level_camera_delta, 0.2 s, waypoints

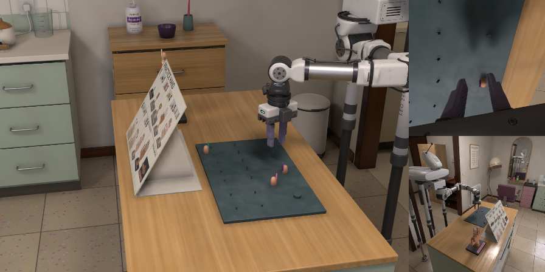R 211 724 1481, 0 100 0, 85 0 53, 31. Base. Camera 825, 0 43 90, 100 0 0

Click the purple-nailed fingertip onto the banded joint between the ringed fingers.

R522518471500498499500 B500500500
